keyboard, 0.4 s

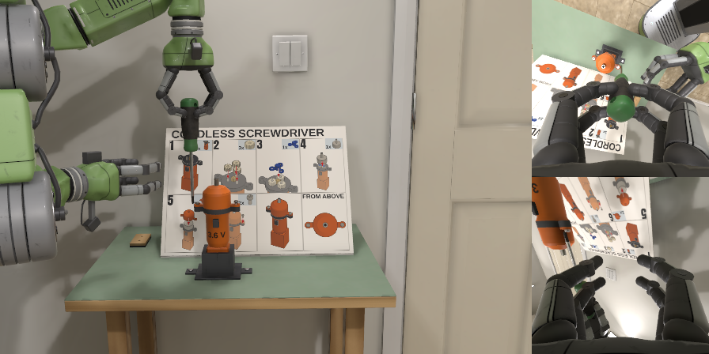R -243 214 1025, 57 6 82, -82 0 57, 47, tips 18 -32 147, 18 32 147, -18 32 147, -18 -32 147. L -145 105 1017, 0 100 0, -95 0 -30, 11, tips 18 16 130, 18 -11 132, -18 -13 132, -18 10 133. Base. Camera 418, 0 21 98, 100 1 0

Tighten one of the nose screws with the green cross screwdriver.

L> a1 f5 s2 q23 x11 thumb 0 0 1
